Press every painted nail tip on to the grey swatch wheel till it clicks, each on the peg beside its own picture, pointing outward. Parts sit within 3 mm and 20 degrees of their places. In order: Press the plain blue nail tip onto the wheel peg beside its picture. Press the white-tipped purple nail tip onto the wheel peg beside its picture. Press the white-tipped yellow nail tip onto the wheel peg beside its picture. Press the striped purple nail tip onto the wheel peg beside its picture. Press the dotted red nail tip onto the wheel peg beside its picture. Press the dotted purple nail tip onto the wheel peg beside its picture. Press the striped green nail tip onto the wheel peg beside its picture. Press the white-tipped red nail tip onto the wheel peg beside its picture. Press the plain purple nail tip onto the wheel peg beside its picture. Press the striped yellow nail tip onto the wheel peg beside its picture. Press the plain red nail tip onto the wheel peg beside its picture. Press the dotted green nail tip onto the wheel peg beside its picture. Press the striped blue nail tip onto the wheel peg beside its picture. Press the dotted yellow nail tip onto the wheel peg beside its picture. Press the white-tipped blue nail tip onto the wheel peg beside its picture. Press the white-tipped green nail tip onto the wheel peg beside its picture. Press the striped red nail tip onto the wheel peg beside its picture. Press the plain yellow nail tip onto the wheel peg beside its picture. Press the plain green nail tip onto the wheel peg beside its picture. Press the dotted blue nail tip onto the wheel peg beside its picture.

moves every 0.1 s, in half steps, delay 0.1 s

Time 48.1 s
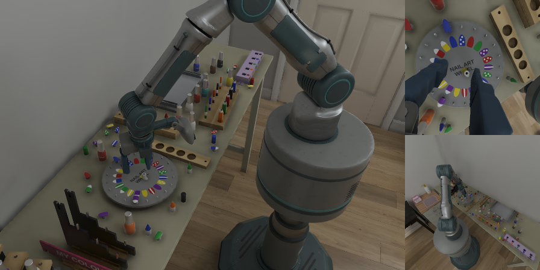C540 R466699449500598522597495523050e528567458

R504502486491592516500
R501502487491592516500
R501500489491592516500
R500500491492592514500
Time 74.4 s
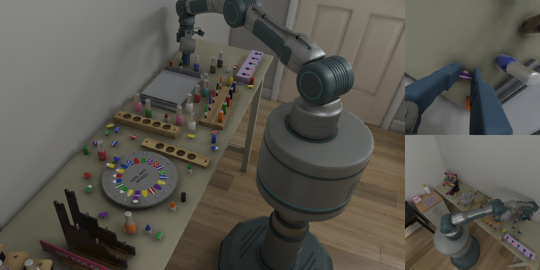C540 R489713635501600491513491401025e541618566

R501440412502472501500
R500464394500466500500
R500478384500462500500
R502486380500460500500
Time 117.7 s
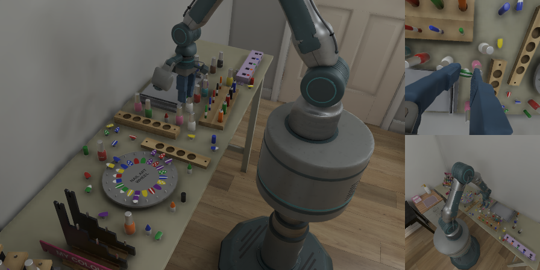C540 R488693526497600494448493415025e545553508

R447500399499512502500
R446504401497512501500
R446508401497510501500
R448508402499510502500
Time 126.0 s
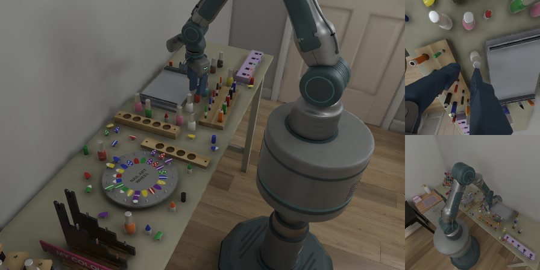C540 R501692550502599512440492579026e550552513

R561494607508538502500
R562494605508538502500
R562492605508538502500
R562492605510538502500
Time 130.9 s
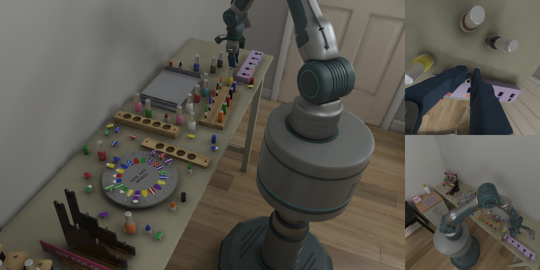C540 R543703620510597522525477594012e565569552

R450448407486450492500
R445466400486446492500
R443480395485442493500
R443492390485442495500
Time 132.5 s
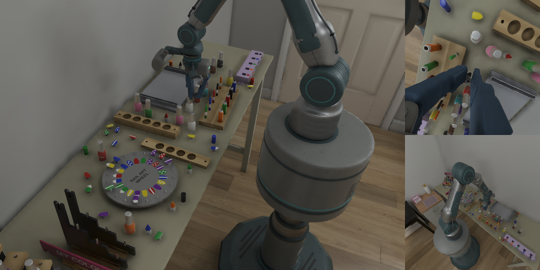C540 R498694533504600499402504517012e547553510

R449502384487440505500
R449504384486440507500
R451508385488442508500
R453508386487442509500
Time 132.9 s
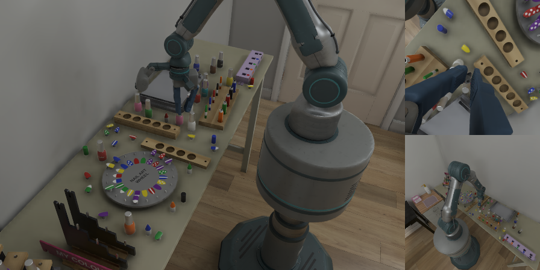C540 R487695510503600493403501475012e542554501

R453510386487442509500
R454510389489440510500
R454510389488440512500
R456510390488442512500
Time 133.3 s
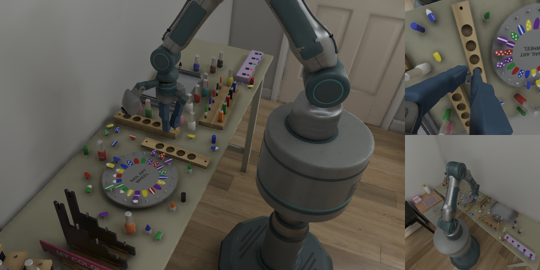C540 R478697487501599487422493438012e536557491

R454508389490442513500
R456510390490442513500
R458510390489442515500
R459512393489444515500
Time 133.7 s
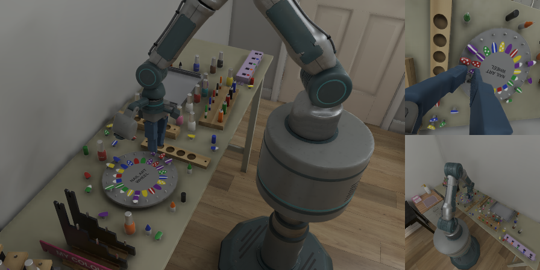C540 R469699464500598481455483413012e530561481

R460512400491446516500
R470512422492458514500
R479512449493472510500
R491508476
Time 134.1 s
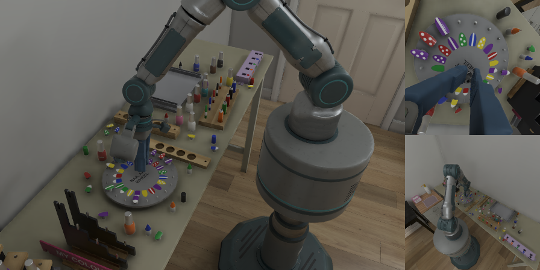C540 R461702446498597475488475404012e525567473

R497502492499496502500
hold
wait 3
R504498502
R505498502
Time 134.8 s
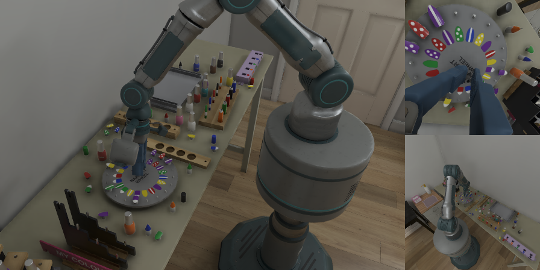C540 R460703444498597474492474404012e524568472

hold
hold
hold
R502500501
R502504501
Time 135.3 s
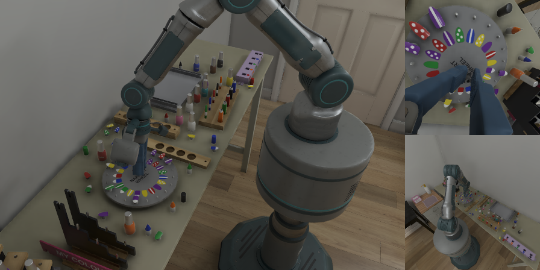C540 R460703444498597474492474404012e524568472

R502508501
R504510500
R504510500
R504510502
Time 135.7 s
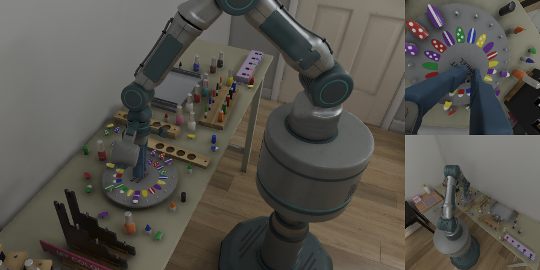C540 R461705444498597474492474404012e523569472

R502508501
R502508501
R502508501
R502506501
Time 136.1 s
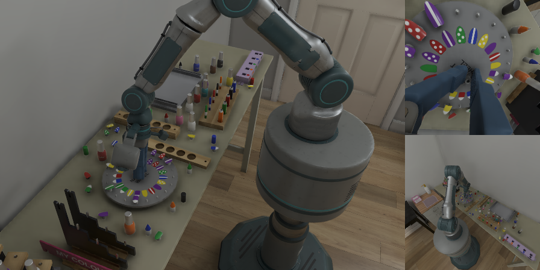C540 R460707445498597474492474404012e521571471

hold
hold
R504498500
hold
R502496501500500500511
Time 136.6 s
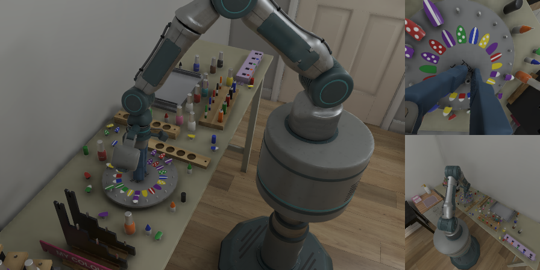C540 R460708445498597474492474404012e521571471

R502496501
hold
hold
hold
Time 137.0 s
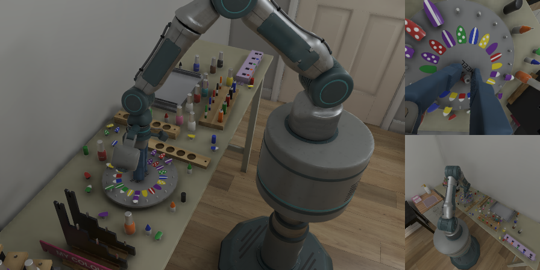C540 R460708445498597474492474404023e521571471

R503496497
R502492495
R502468495
R502448496500500500513
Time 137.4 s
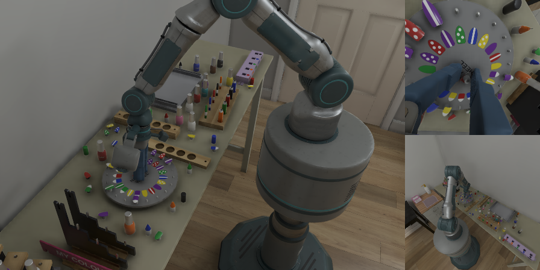C540 R461708444498597474492474404024e521571471

R501450498
R502474496
R501490498
R503496499
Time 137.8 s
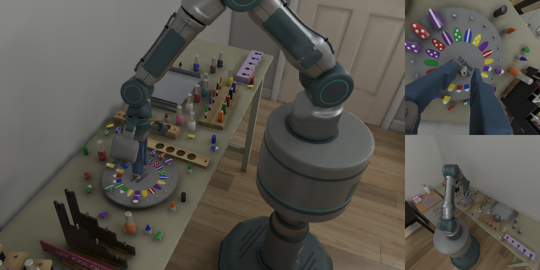C540 R460700443498597475492474404036e525567471

hold
hold
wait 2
R497494501509518495500
R490492502519538491514
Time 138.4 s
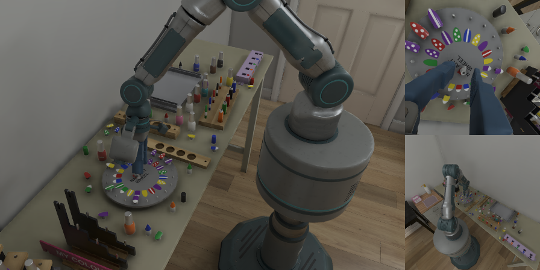C540 R460700443498597474492474404037e525567471

R485496504529554489500
R482506505533558491500
R487512505527548495500
R492512503518534499500
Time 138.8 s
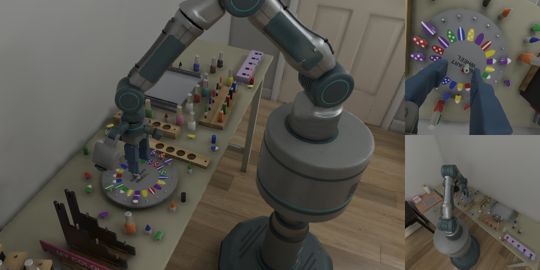C540 R457700444500600492459493409051e524569466

R498506504508518502500
hold
hold
hold
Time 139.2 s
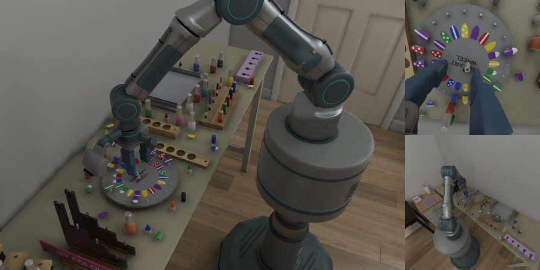C540 R456702444500600500445500416051e523571463

R503512499
R504524500
R506520505
R509504509
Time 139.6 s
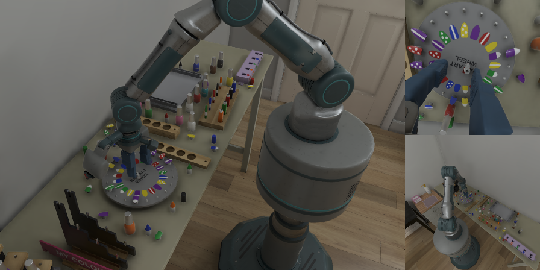C540 R456705444500600500445500416050e522573463

R510496511
R510496511
R509496513
R510498511
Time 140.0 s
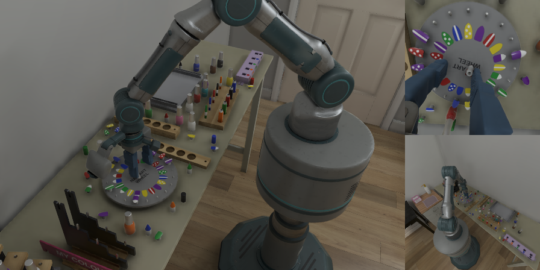C540 R458706446499600500445500416051e522572464

R510498511
R510498511
R511500514
R511502514
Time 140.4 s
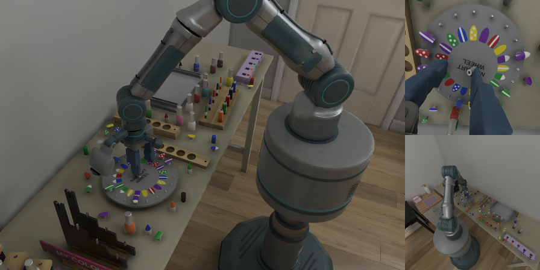C540 R459705448499600500445499416050e523571465

R509502513
R508500510
R506490505
R503476499
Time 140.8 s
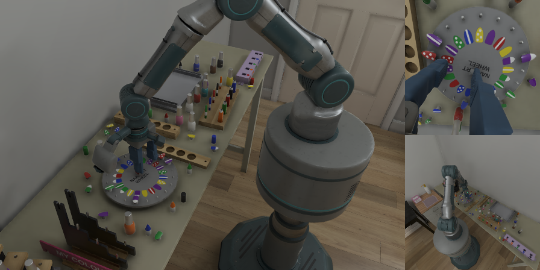C540 R460705451500600500445500416051e523570466

R494468489
R488468479
R490480482
hold
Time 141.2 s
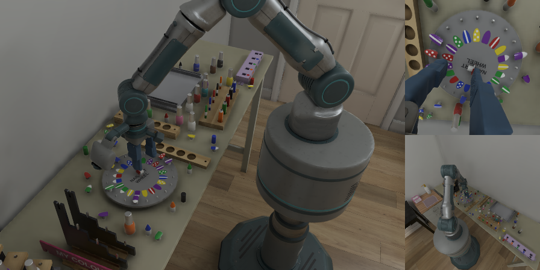C540 R459701449500600500445500416051e525568466

hold
hold
R505490498502478495500
R508486497505456489484
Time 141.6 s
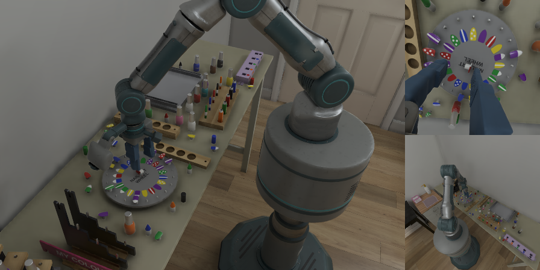C540 R459700448500600500445500416051e525568465

R511492494507436485500
R515502496507426481500
R517504497504420477500
R515502500502420477500
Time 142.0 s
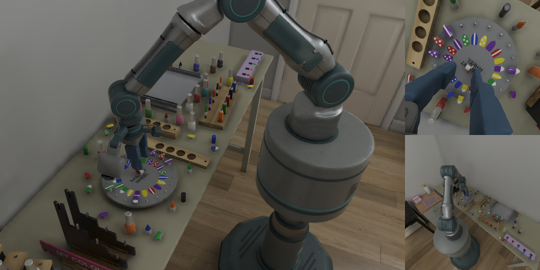C540 R460699447508599506484507402034e523571463

R517502501498422475500
R514502502497422472500
R514504504495424472500
R512504503493430473500
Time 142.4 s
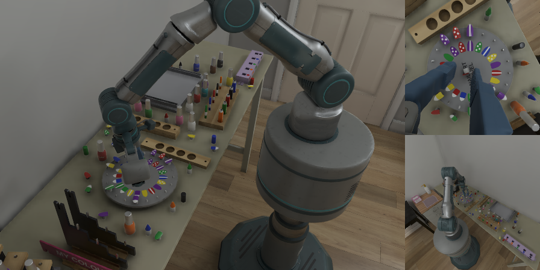C540 R463700447520597514540505409035e520576460

R510506502494446480500
R507506503496466485500
R505504502499484493500
hold
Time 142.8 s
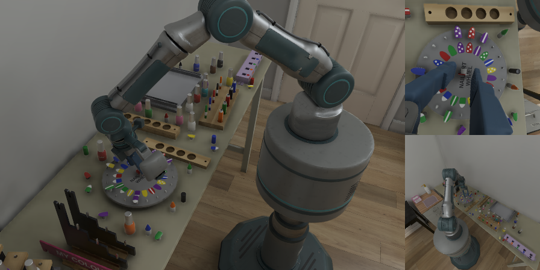C540 R465702448528594520573493432034e517581458

hold
R504514500500498500500
R504528500500494500500
R502528501
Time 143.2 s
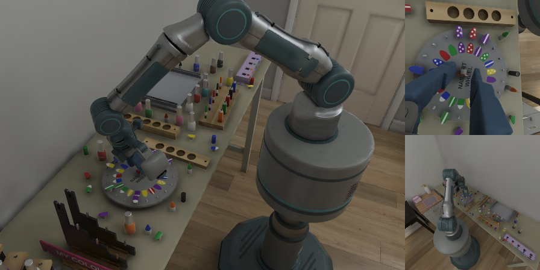C540 R465703448528594521574492434035e516582458

R499514502
hold
hold
R502498501500500500488
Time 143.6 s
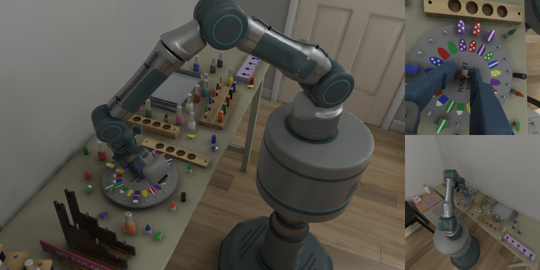C540 R465707448528594521576492435035e515584457

hold
hold
hold
R504496500
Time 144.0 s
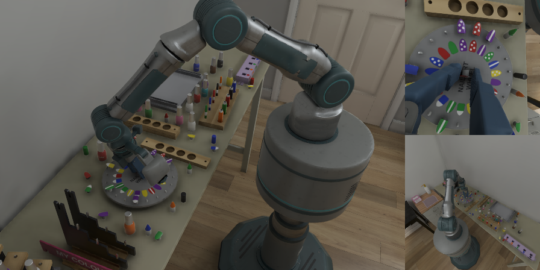C540 R464708448528593521576492435024e515584457

hold
hold
hold
R502486501482490501500
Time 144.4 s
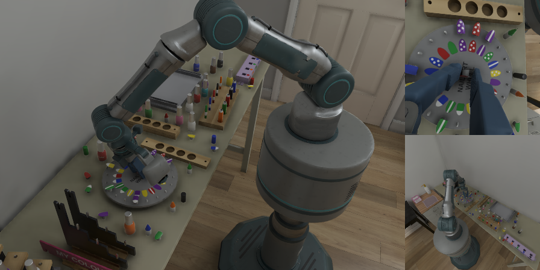C540 R465707448528593521576492435024e515584457

R502476501464480501500
R502472505448470503500
R504480502440466506500
R502484501436464510500
